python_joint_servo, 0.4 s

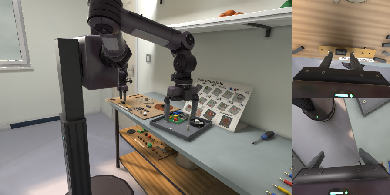R joints 53 133 -63 126 -74 18 -164, 201 -520 213, 0 0 -100, 97 -25 0, 110. L joints 104 70 -127 124 -67 -9 -36, 349 290 60, 0 0 -100, 5 -100 0, 53. Torso joints 758. Base. Camera -277 -964 466, 55 79 -27, 83 -56 2
right.servo_j([0.921, 2.322, -1.094, 2.194, -1.285, 0.320, -2.865])
right.gripper.move(0.110)
left.servo_j([1.811, 1.214, -2.219, 2.165, -1.170, -0.165, -0.632])
left.gripper.move(0.053)
torso.move(0.758)
base.move(0.000, 0.000, 0.000)

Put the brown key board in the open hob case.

right.servo_j([0.921, 2.322, -1.094, 2.194, -1.286, 0.320, -2.865])
left.servo_j([1.788, 1.206, -2.223, 2.151, -1.148, -0.178, -0.641])
